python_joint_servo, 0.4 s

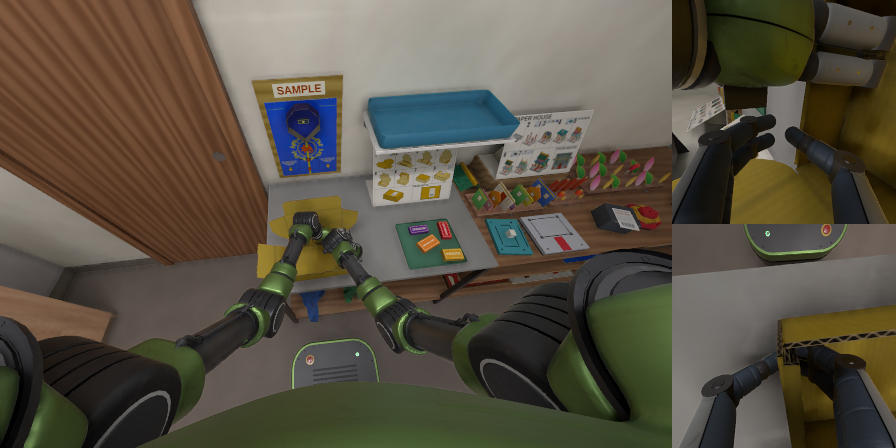R joints -24 10 71 -35 -96 -66, 477 -103 797, 1 4 -100, -3 100 4, 3, tips 0 -7 140, 12 13 145, -12 14 144. L joints -19 20 63 17 -76 -71, 555 -97 878, 4 -85 -53, -2 52 -85, 9, tips 0 10 143, 12 -17 146, -12 -17 146. Torso joints 733. Base. Head -6 57. Camera 95 -7 1726, 54 -5 -84, -10 -99 0
right.servo_j([-0.425, 0.177, 1.236, -0.604, -1.678, -1.155])
right.gripper.move(0.003)
right.move_thumb(0.000, -0.007, 0.140)
right.move_index(0.012, 0.013, 0.145)
right.move_middle(-0.012, 0.014, 0.144)
left.servo_j([-0.339, 0.347, 1.095, 0.303, -1.326, -1.244])
left.gripper.move(0.009)
left.move_thumb(0.000, 0.010, 0.143)
left.move_index(0.012, -0.017, 0.146)
left.move_middle(-0.012, -0.017, 0.146)
torso.move(0.733)
base.move(0.000, 0.000, 0.000)
head.move(-0.100, 1.000)

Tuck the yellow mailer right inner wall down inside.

right.servo_j([-0.428, 0.176, 1.237, -0.606, -1.685, -1.159])
right.gripper.move(0.000)
right.move_thumb(0.000, -0.007, 0.142)
right.move_index(0.012, 0.009, 0.144)
right.move_middle(-0.012, 0.012, 0.144)
left.servo_j([-0.332, 0.350, 1.061, 0.299, -1.305, -1.248])
left.gripper.move(0.051)
left.move_thumb(0.000, 0.050, 0.149)
torso.move(0.731)
head.move(-0.098, 1.000)
